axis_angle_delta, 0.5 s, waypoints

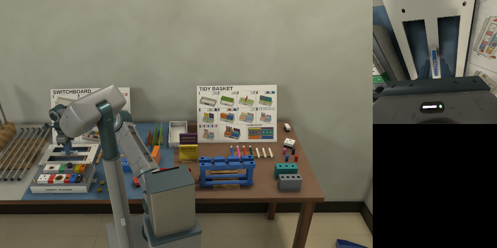R 616 340 39, 1 -1 -100, 95 -31 1, 26. Base. Camera -884 161 1064, 81 -24 -54, -30 -95 -2

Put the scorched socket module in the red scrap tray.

position: -0.5 0.1 3.5; rotation: 0.22 0.00 -0.98 0.5; gripper: 5.8
base: 0.0 0.0 -0.1
